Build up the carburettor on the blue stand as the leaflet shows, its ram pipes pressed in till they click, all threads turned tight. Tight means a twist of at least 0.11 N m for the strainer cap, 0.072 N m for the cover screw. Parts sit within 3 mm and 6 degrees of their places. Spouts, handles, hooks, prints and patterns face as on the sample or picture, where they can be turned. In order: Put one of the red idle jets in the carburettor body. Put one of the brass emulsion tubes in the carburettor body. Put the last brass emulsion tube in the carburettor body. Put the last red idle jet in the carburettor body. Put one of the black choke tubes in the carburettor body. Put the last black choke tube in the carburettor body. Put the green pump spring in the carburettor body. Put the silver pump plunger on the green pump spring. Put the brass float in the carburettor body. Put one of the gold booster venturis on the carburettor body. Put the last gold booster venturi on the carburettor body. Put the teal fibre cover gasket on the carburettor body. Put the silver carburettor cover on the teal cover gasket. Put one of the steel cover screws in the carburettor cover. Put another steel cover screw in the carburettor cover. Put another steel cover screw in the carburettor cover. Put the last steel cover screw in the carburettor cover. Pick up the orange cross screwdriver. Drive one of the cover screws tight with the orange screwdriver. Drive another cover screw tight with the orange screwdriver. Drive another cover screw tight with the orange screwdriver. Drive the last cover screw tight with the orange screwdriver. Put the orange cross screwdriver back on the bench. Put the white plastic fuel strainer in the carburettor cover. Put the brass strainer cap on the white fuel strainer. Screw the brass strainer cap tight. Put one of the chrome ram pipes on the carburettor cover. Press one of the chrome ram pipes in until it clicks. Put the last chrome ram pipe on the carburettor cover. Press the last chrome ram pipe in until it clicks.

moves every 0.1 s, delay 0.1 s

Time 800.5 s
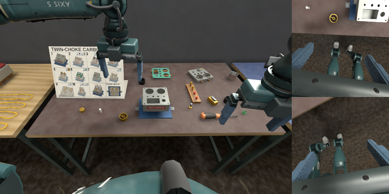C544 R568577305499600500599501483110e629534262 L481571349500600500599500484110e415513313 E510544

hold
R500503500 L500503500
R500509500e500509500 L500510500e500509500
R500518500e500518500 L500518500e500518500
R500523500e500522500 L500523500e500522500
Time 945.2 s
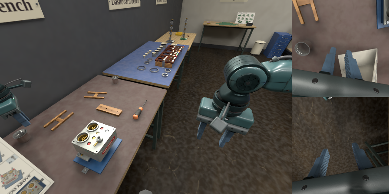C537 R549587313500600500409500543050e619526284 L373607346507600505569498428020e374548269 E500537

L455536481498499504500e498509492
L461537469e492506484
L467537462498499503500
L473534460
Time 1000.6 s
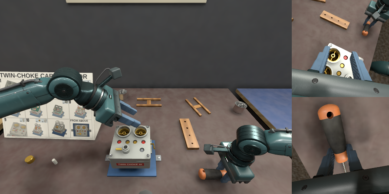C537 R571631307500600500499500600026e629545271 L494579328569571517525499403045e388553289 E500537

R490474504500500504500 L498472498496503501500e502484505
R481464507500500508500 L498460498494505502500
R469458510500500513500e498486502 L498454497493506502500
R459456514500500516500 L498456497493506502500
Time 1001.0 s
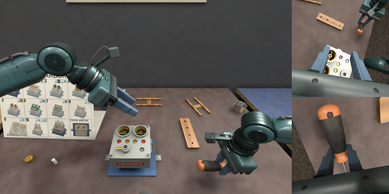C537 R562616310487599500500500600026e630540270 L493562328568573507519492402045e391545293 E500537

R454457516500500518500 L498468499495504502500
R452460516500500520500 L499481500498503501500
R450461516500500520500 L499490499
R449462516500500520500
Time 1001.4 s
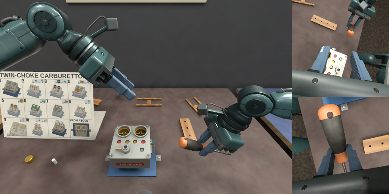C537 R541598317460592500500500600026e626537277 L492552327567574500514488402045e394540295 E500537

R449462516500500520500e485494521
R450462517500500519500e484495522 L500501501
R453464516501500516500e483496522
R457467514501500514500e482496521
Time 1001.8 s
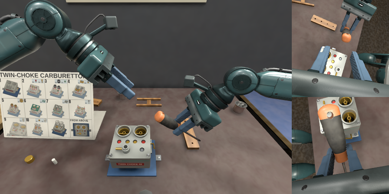C537 R519581324437577500499500600026e619535286 L492552327567574501515488402045e394540295 E500537

R468475511500500510500
R481485507500500505500
R492493504
R498498501
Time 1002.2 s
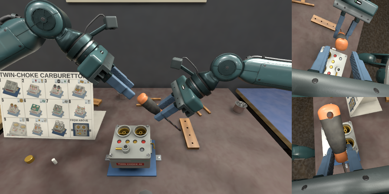C537 R509573327430571500499500600026e614534292 L492552327567574501515488402045e394540295 E500537

hold
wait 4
R501501500
hold
hold
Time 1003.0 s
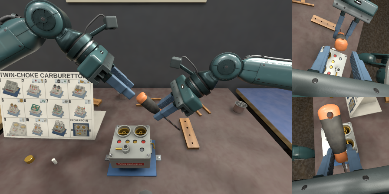C537 R509574327430571500499500600026e614534292 L492552327567574501515488402045e394540295 E500537

hold
L504503500
L508506500
L512510500501499499500
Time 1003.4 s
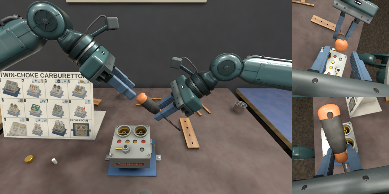C537 R509574327430571500499500600026e614534292 L494553327567574501515488402045e395541296 E500537

L514512500
L514513500
L513513500
L513514500
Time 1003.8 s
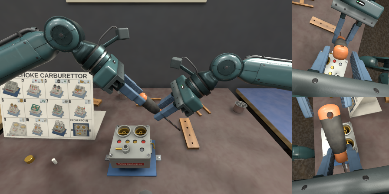C537 R509574327430571500499500600026e614534292 L500559327567574502515488402045e397543298 E500537

L512514501
L510511500e506500504
L508508500
L504504500
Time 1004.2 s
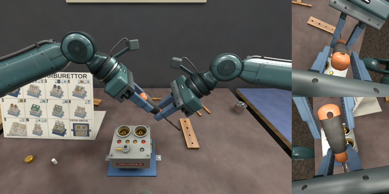C537 R509574327430571500499500600026e614534292 L504564327567574502515489402045e400544300 E500537

hold
hold
L500500500500500500460
L500500500500500500460
L500500500500500500460
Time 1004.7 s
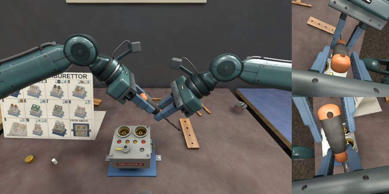C537 R509574327430571500499500600026e614534292 L505565327567574502515489402039e400545301 E500537

L500500500500500500466
hold
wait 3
R500500499500500501517
hold
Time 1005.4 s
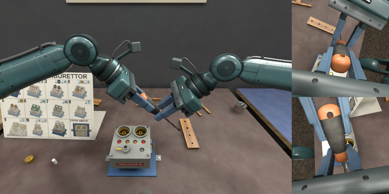C537 R509574327430571500499500600026e614534292 L505565327567574502515488402031e400545301 E500537

L500499500
R500500500
hold
hold
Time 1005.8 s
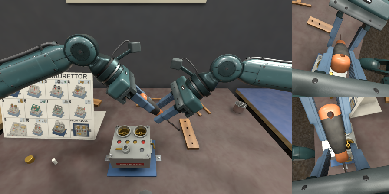C537 R509574327429570500499500600043e614534291 L505565327567574502516488402031e400545301 E500537

R503497500
R508492500
R513486500
R517482500 L500500500
R520487500
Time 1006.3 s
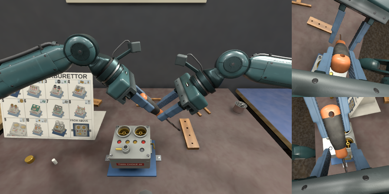C537 R513570327429570500499500600043e618533288 L505565327567574502515489402031e400545300 E500537

R521497500
R522512501
R525526504
R523529505 L498499501500497501500
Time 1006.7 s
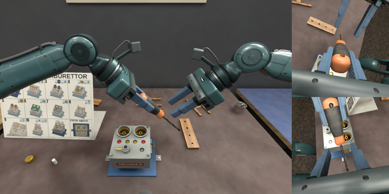C537 R523571327429570500499500600043e623538282 L505565327567574502516489402031e400545301 E500537

R516522504e506505491 L495497504500491502500
R508513502e503500495 L491494506499480505500
R503505501e502502498 L486492510498468508500
L483490511496459510500
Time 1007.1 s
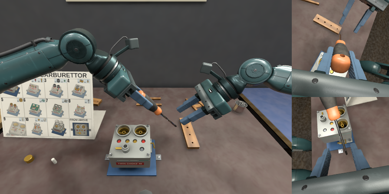C537 R529578329429570499499500600043e625538279 L502562329561578516538489408031e399537299 E500537

L481490510494454510500
L481491509492452509500
L481490508491451507500
L481491506490449506500e526471506
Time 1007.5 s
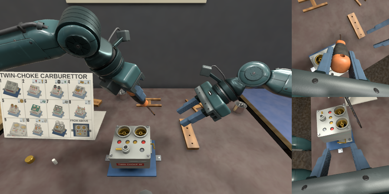C537 R529580329429570499499500600043e625540279 L493559334528588539589492455031e407524302 E500537

L482492504489450504500e526475504
L483492503488451501500e522482503
L484492502488450498500e517488503
L484494502488450496500e511487499
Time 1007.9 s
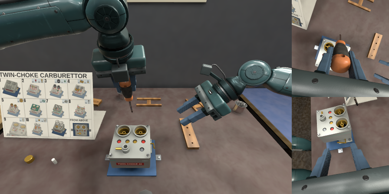C537 R529579329429570499499500600043e625539279 L485555336495595531595495531031e416514303 E500537

L485495502489451494500e505485495
L484497503491450492500e498491495
L484499504493450491500e491499496
L485504504494454491500e487504496
